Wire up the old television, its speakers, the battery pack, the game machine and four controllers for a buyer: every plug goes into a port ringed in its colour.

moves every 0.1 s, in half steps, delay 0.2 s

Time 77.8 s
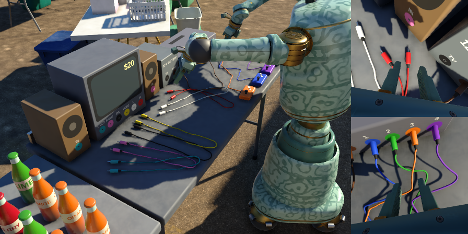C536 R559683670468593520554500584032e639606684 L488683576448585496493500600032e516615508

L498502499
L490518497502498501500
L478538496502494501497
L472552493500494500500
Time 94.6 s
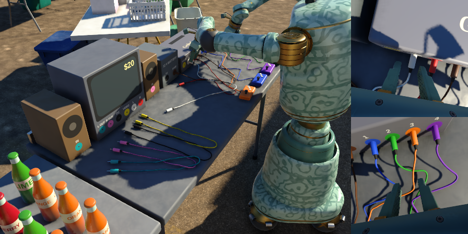C536 R559683670468593520554500584032e639607684 L512683632466592519550500587032e527622548

L485500444499460506500
L486502442499460506500
L486500442499460506500
L488500443497462505500
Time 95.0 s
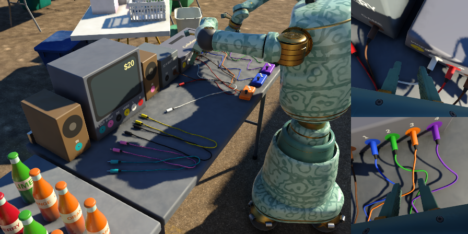C536 R559683670468593520554500584032e639607684 L509683621458590510525501597032e524619543

L486500442497462505500
L486500442499460506500
L486502442499460506500e495478487
L488500443499462506500
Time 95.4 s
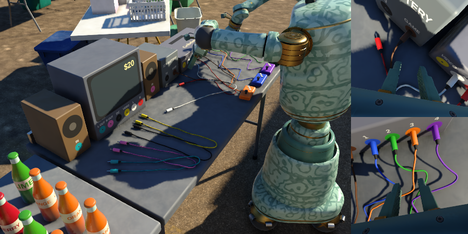C536 R559683670468593520554500584032e639607684 L506683607452588495493502600032e522616540

L490500448499464506500
L492500454499468506500
L494500471498480504500
hold
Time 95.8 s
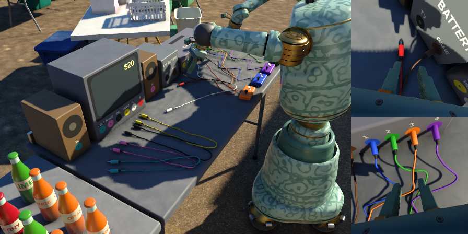C536 R559683670468593520554500584032e639606684 L503683597451585483468500595032e522612537

hold
hold
hold
hold
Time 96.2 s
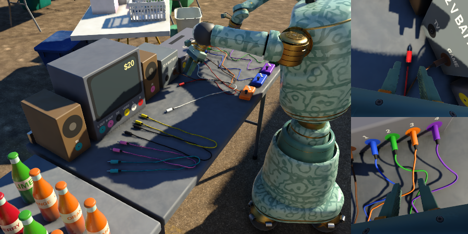C536 R559683670468593520554500584032e639606684 L503683595451585481465501594032e522612537

hold
L503498499
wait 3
L486518493502502501500
L474536485502506501497
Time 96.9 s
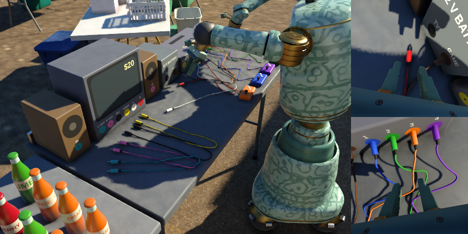C536 R559683670468593520554500584032e639606684 L503683595451585481465501594032e522611537

L467552481502508501500
L469554485502506501500
L479550492500504500500
L487538498
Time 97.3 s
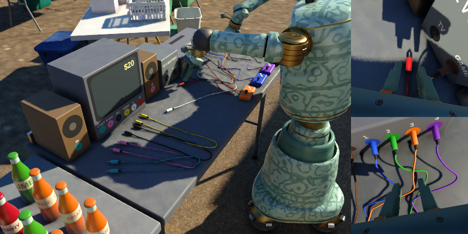C536 R558683670468593520554500584032e639606684 L497693592450585484469500595029e520618533

L496522500
hold
hold
L500504500500500500471
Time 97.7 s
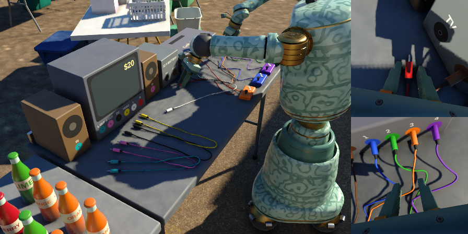C536 R559683670468593520554500584032e639606684 L495697592450585484470500595029e520622534

hold
hold
hold
L500500500
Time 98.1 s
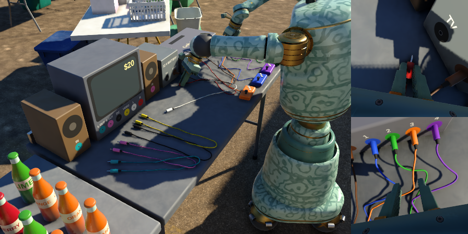C536 R559683670468593520554500584032e639606684 L495697592450585484470500595012e520622534

L506472496
L510442489502502501500
L501428471502508501500
L485438453500518500500
L465462436500528500500
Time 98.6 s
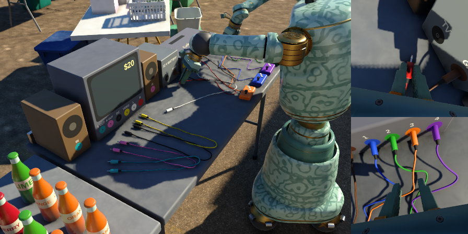C536 R559683670468593520554500584032e639606684 L496688590449585486472499596012e519616529

L452484425500536500500
L446496420500538500500
L447498418502538501500
L447498418502538501500
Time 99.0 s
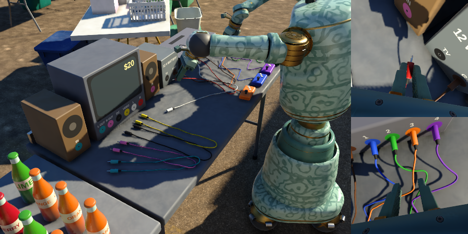C536 R559683670468593520554500584032e639606684 L489684577448585496492500600012e516615506

L445496417501540503500e522506386
L445496417501540503500
L447496418501540503500
L447496418499540502500
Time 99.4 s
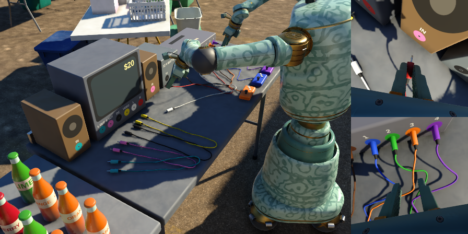C536 R559683670468593520554500584032e639606684 L477683561449585511520499598012e520617483

L447496418499540502500
L448500423502540501500
L453508432501536503500
L457520456501524503500
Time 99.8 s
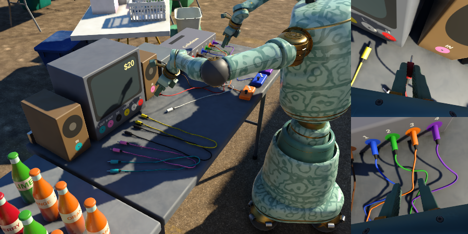C536 R559683670468593520554500584032e639606684 L465684542455586526549499587012e527618467

L465532481499512502500
L480524495
hold
hold
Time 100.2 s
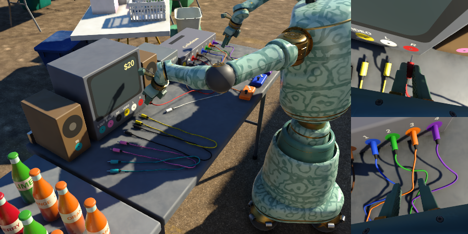C536 R559683670468593520554500584032e639606684 L458689536458585531559499581012e528621466

L503498499
hold
hold
L502504501500502500500
L504506502
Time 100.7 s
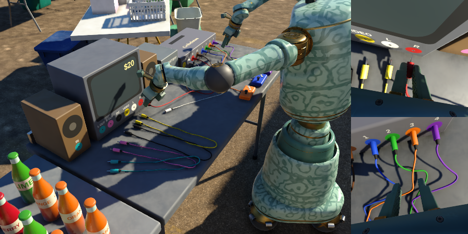C536 R559683670468593520554500584032e639606684 L458689536458585531559499581012e528621466

L500504504499502502500
L496500505
L489500508
L483500512
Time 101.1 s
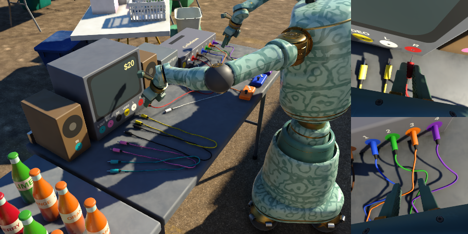C536 R559683670468593520554500584032e639606684 L457690537458585532560500580012e527621467

L482500514e487494522
L482498514
L481498515
L481498515
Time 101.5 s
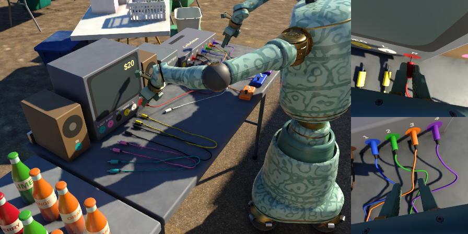C536 R559683670468593520554500584032e639606684 L455690539458585531560500580012e525620471

L485498513
hold
hold
L487498509
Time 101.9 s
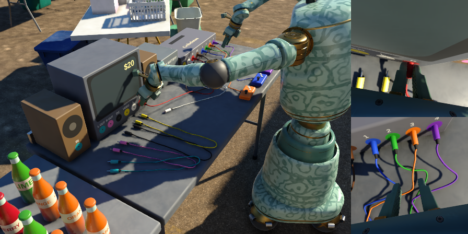C536 R559683670468593520554500584032e639606684 L453690540459586531560500580012e524621473

L483500512
hold
hold
hold
L493500505503500504500
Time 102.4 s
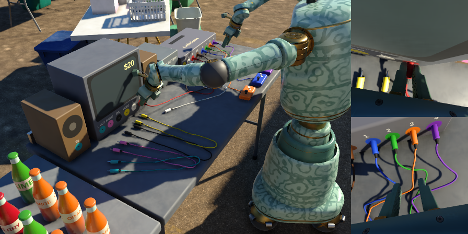C536 R559683670468593520554500584032e639606684 L453690540459586530560500580012e524621474

L503500499
L504500497
hold
hold
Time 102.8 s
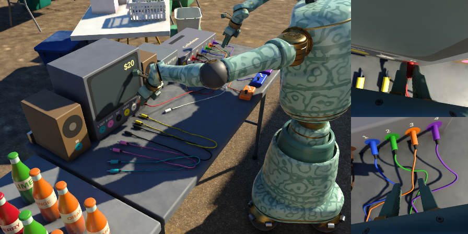C536 R559683670468593520554500584032e639607684 L453690540458585531560500580012e524621472

hold
L494498508
L485498513
L482498514
hold
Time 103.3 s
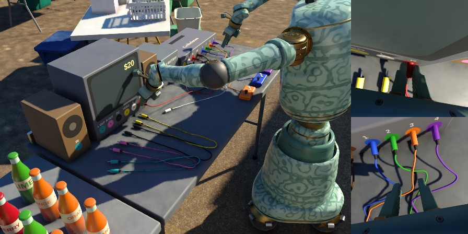C536 R559683670468593520554500584032e639606684 L453690540459586531560500580012e524621473

L484500510
hold
L487500509
L494500504
L503500499
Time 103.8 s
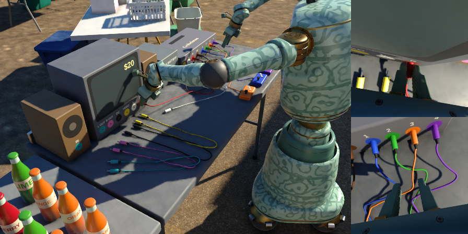C536 R559683670468593520554500584032e639606684 L453690540459586530560500580012e524621474

L503500499
hold
hold
hold
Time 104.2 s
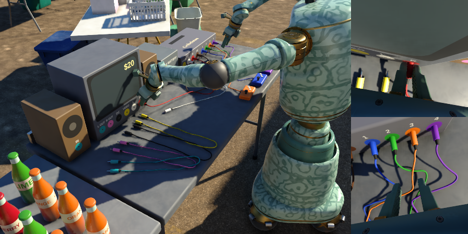C536 R559683670468593520554500584032e639606684 L453690540458585531560500580012e524621472

L492498507
L485498513
L482500514
hold
L484500510
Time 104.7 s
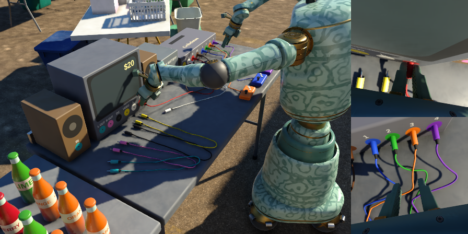C536 R559683670468593520554500584032e639606684 L453690540459586530560500580012e524621474

hold
L487500509
L494500504
L500500500
L503500499
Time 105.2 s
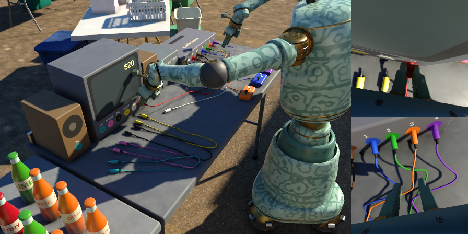C536 R559683670468593520554500584032e639606684 L453690540459586530560500580012e524621473

hold
hold
L501498503500500500520
hold
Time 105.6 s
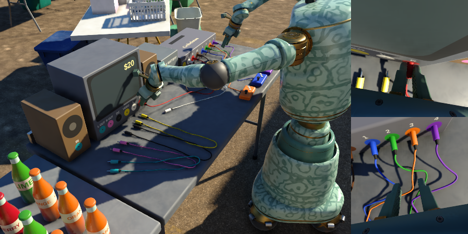C536 R559683670468593520554500584032e639606684 L453690540458585531560500580012e524621472

hold
L501498498
L504496497
L512478488
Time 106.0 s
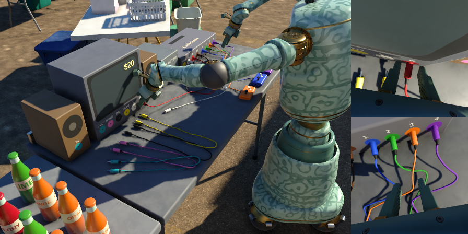C536 R559683670468593520554500584032e639606684 L453690540458585531560500580032e524621472

L523462476501500498500
L530464452494496490500
L531480437489492481500
L525496436487492480500
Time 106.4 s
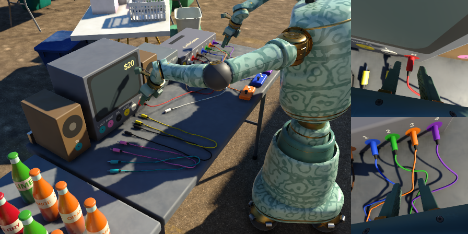C536 R559683670468593520554500584032e639606684 L458684533461588528558500581032e527619467

L519502447488494483500
L511502468492496489500
L504500487
hold
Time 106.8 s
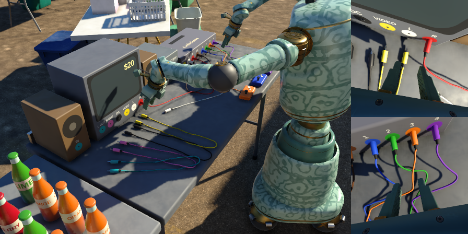C536 R559683670468593520554500584032e639606684 L461684524468593521555500583032e530618463

hold
L493520501500500500497
L483538503500500500494e485504522
L479550506
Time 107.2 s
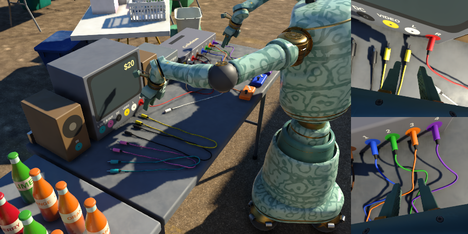C536 R559683670468593520554500584032e639606684 L460685524469593520555500584029e529618464

L481546506
L488542505
L491532505
L494518504
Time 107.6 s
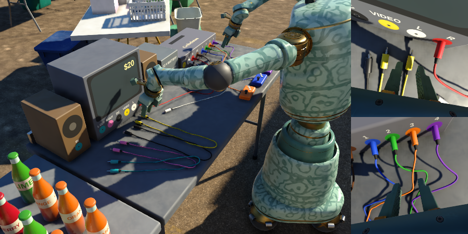C536 R559683670468593520554500584032e639607684 L456695525469593520555500584026e526620469

hold
hold
L503498499500500500474
hold
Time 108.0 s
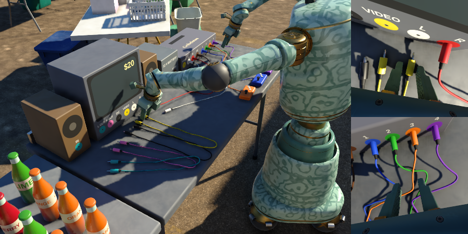C536 R559683670468593520554500584032e639607684 L455698526469593520555500584026e525622470

hold
hold
L500494500
L502470501
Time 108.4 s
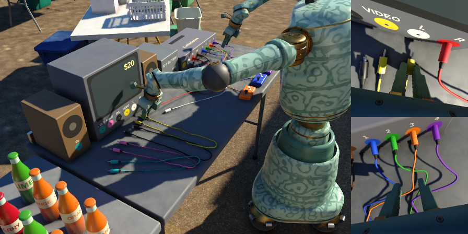C536 R559683670468593520554500584032e639607684 L456698526469593520555500584012e525621470

L505442507
L520432528
L534438553
L549462577
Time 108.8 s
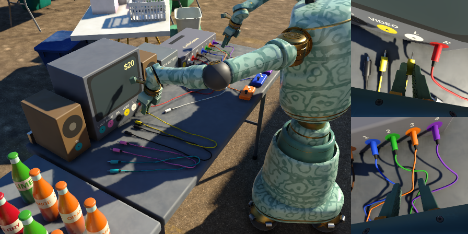C536 R559683670468593520554500584032e639607684 L458687529469593520555500584012e526619468

L556486590e483486530
L561498594e482484538
L559498593
L561498594501500498500
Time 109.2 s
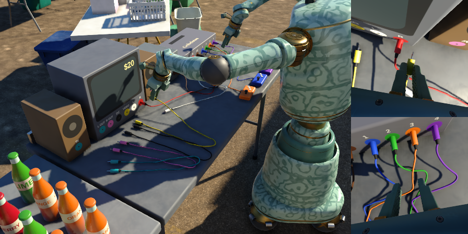C536 R558683670468593520554500584032e639607684 L469684548468593520555501584012e523615474

L562502593
L561500594501502498500
L559500593
L561498594e482488578
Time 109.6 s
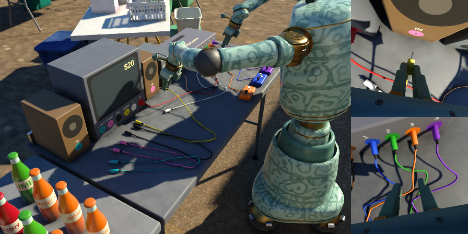C536 R559683670468593520554500584032e639606684 L482684567469593521555500583012e519614485

L560498592
L560498592
L561498594501500498500
L561500594
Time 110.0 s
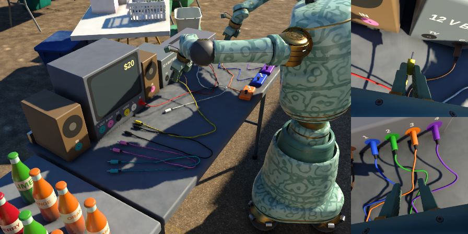C536 R559683670468593520554500584032e639607684 L494684586468593521555500583012e516612502

L559500593
L560498592500500500500
L560498592
L550506594
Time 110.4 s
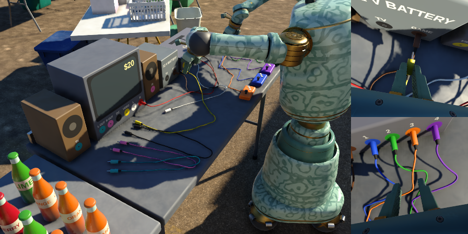C536 R559683670468593520554500584032e639607684 L506684606469593521555500584012e517612522

L536516591
L507526568e525520568
L484528541
L480520517
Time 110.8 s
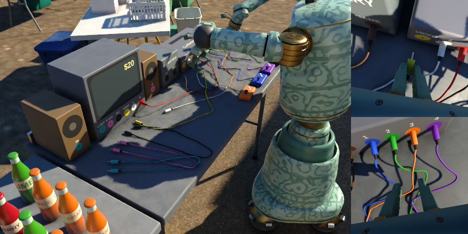C536 R559683670468593520554500584032e639607684 L512687621469593520555500584012e522615540

R501498498
hold
hold
hold
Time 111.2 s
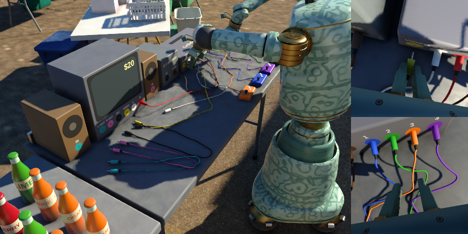C536 R559683670468593520554500584032e639607684 L510690623469593521555500583012e523617542

L490498502
L483496507
L479496512500502500500
L480498513
L480498513
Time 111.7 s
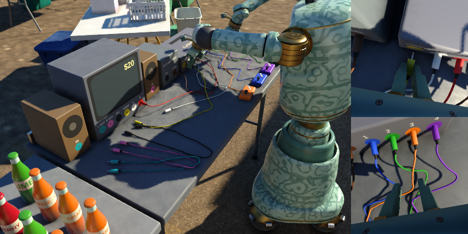C536 R559683670468593520554500584032e639607684 L507689625469593521555500583012e524618543

L479500512
L476500513
L472500515
L477500511
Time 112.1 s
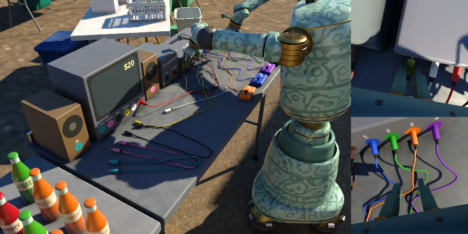C536 R559683670468593520554500584032e639607684 L504689627470593520556500583012e525620545

L480500510
hold
hold
L492500503
